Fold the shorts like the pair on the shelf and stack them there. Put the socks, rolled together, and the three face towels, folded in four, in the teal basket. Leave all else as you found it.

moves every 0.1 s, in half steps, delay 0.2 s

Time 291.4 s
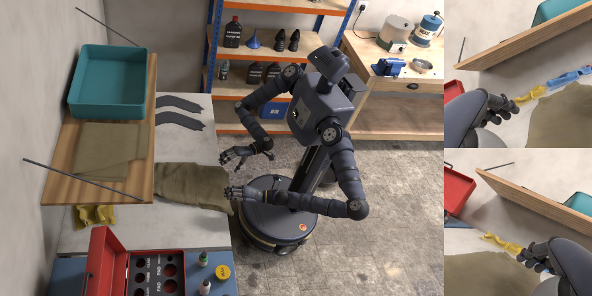C548 R553835523440568458430430485090t515494625i521599626m504599625r487600622l472600605e570826622 L558835481431569521572569509090t515506625i521401626m504400625r488400622l472401605e672783440

R531534503493502528500e523518490 L529532505497504529500
R525536502493502528500e521518490 L523536504497502529500
R517538503495502527500 L517538503499500529500
R511544502495500527500 L511544502499500529500
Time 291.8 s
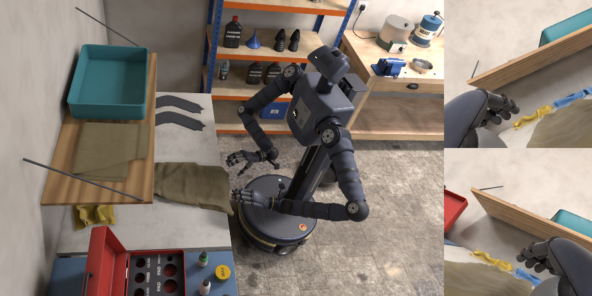C548 R560841523427552456446416491090t515494625i521599626m504599625r487600622l472600605e575830620 L564841482417552521555584506090t515506625i521401626m504400625r488400622l472401605e672790442

R509550503495500527500 L508550501497500529500
R504542501496500523500e530520495 L506544501496500523500
R504528499499500514500e529518501 L502528502499500514500
R502514502499500506500e517510503 L500514502499500506500
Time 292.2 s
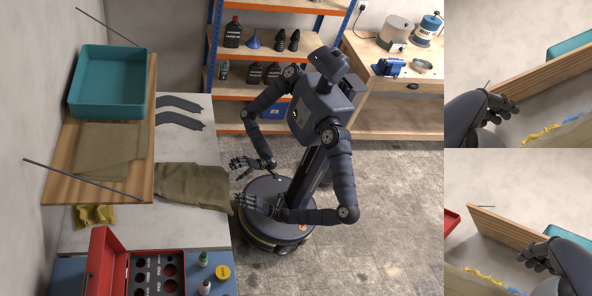C548 R561850524418535455464407494090t515494625i521599626m504599625r487600622l472600605e580834619 L566850482409535521537593505090t515506625i521401626m504400625r488400622l472401605e668802446

R500506502
hold
hold
hold
